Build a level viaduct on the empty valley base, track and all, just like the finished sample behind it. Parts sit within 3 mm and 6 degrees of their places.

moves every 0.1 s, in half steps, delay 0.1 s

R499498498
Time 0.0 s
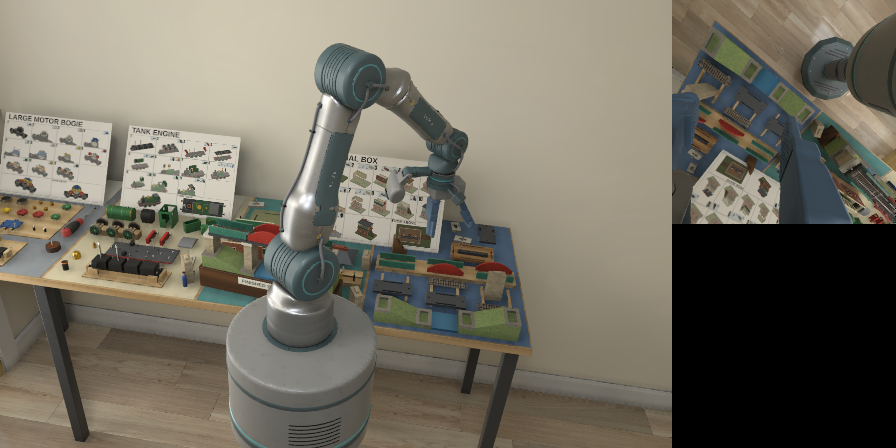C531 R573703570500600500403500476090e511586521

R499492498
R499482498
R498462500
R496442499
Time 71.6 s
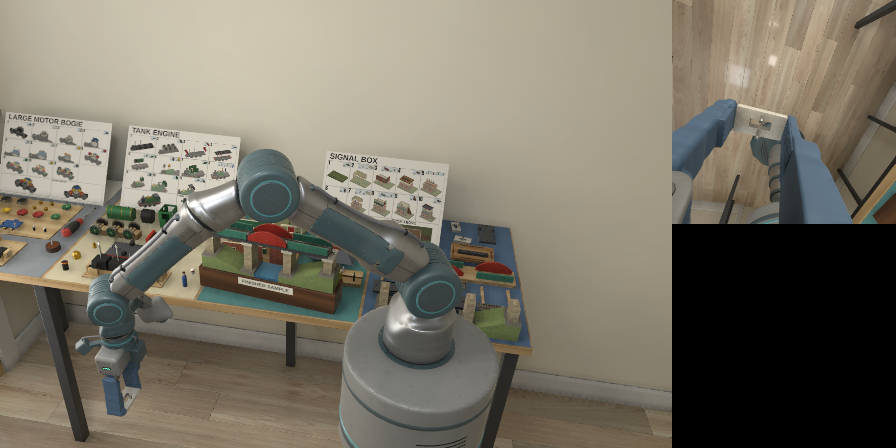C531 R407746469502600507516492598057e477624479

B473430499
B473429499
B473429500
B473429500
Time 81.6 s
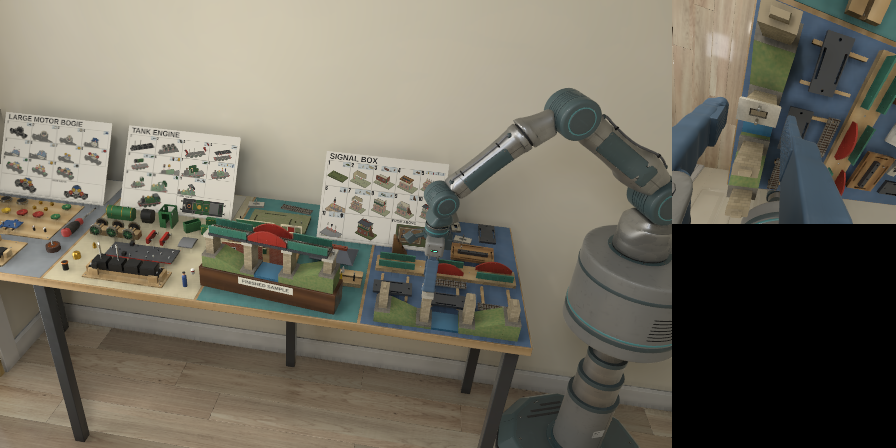C531 R577744584502600507518492598066e652624590

R539492567499536502500
R550502585498546501500
R553508595498552501500
R554508598498552501500
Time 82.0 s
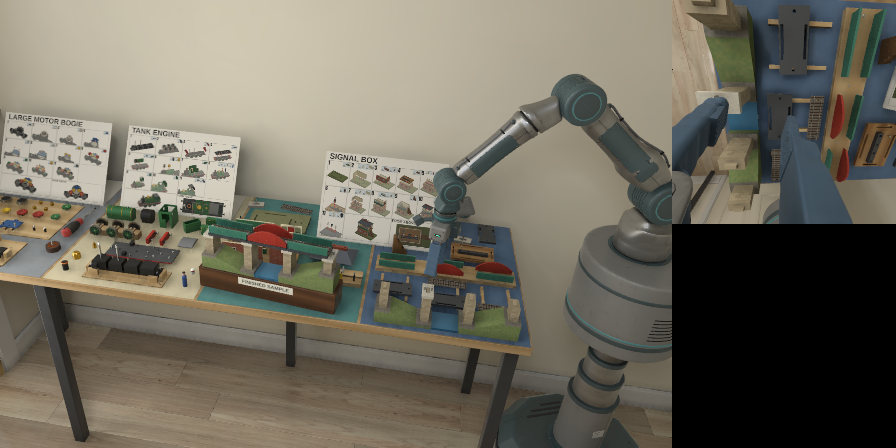C531 R586743599502600505545494589066e657617598

R557508597500552500500
R556508595500554500500
R557510595499554499500
R555508597500552497500
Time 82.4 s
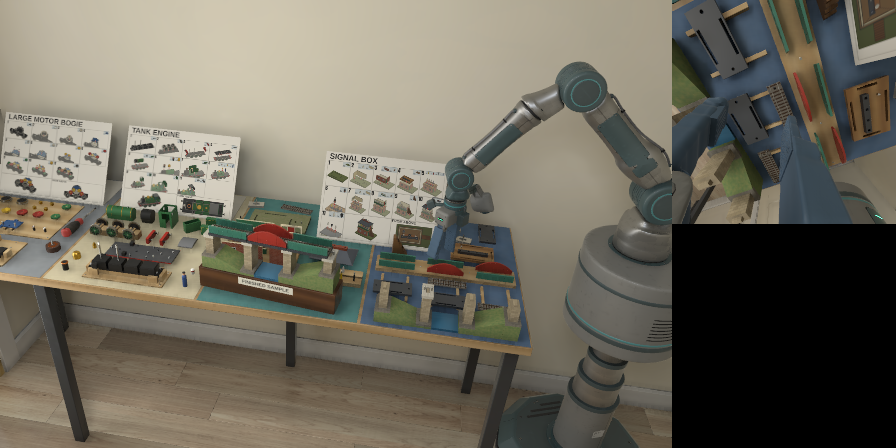C531 R597745620503600502576496565066e661613610

R555508597501552498500
R557508596501554498500
R557508597501554498500
R556508597501552496500
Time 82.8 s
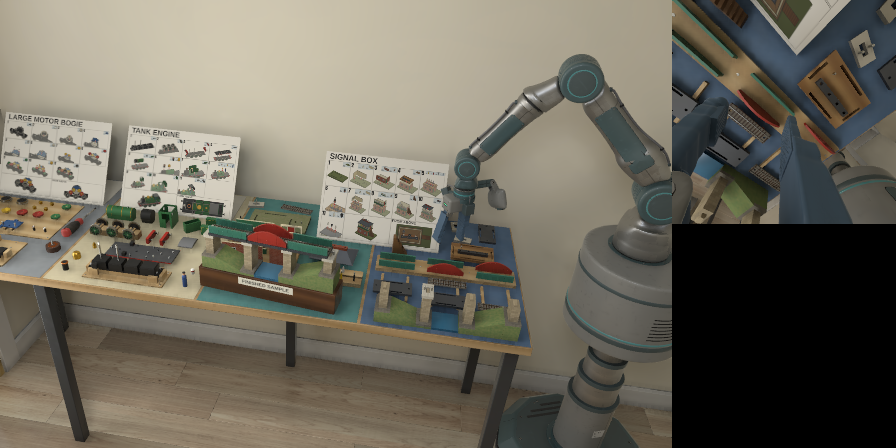C531 R609748641505600500595496530066e665611622

R556508595503552497500
R555510596502552496500
R554512595502552498500
R553518594502552496500
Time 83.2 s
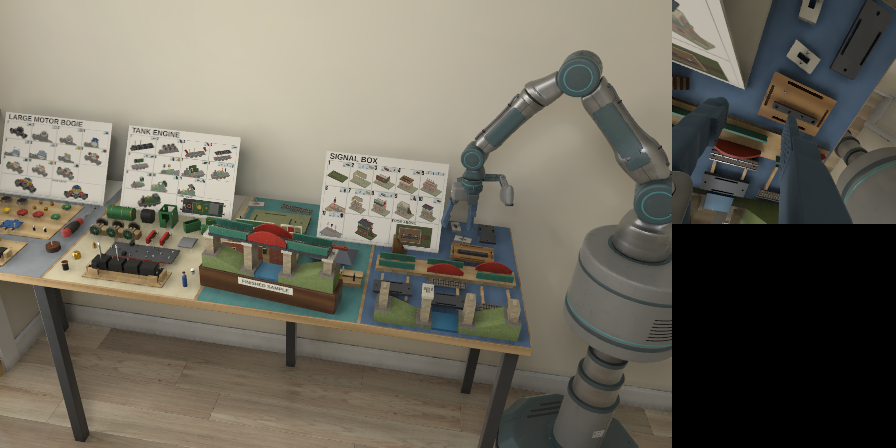C531 R620750662506600498599494491066e669611634

R549536583501546496500
R540558568503536497500
R526568539504522499500
R513564518502510499500
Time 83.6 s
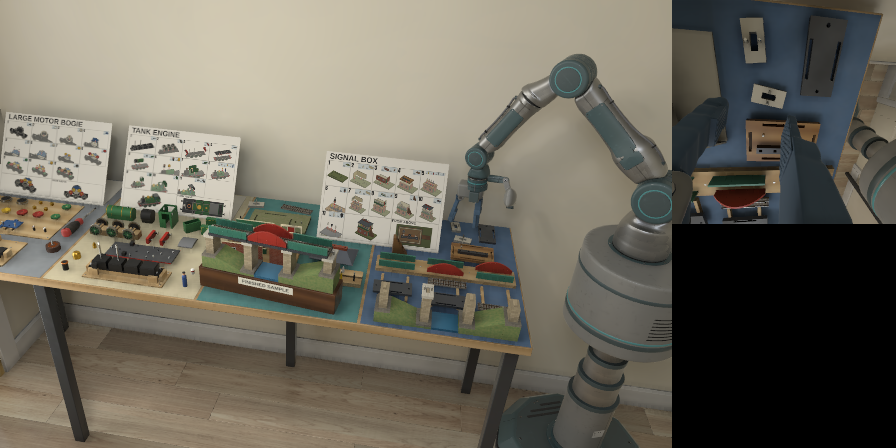C531 R630760679508600496592492461066e670617647

R504544504
R502522499
R501508497
R503506496
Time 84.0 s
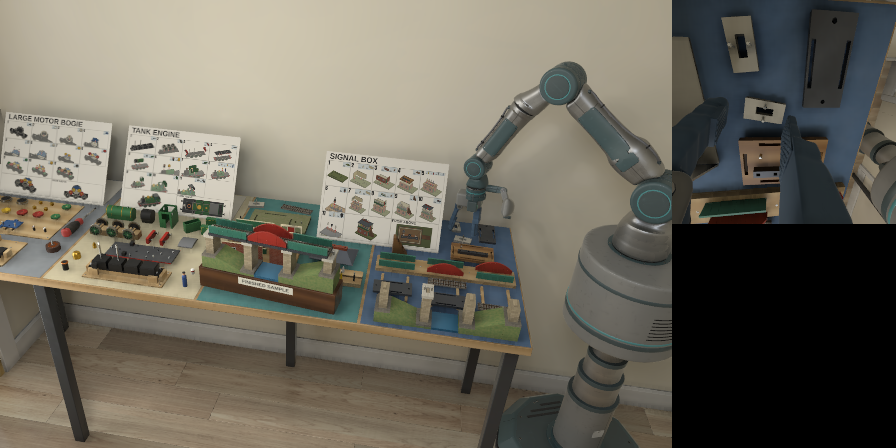C531 R630769680508600496591491459066e667624652

R502504499
hold
R502498499
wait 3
R506500499500494500500
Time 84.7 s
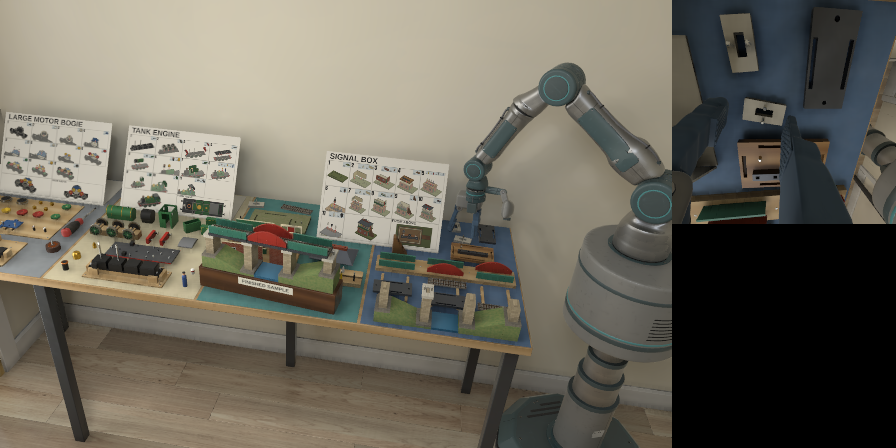C531 R630770680508600496591491459066e666625652

R512506501500488500500
R510520502500488500500
R505532502
R500530500
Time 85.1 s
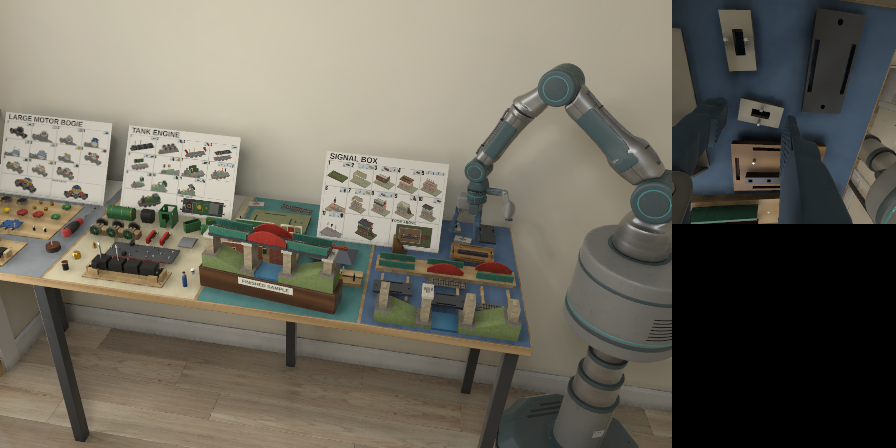C531 R632772680508600497593491465066e666626653

R499520498501498502500
R499508498
R502502499
hold
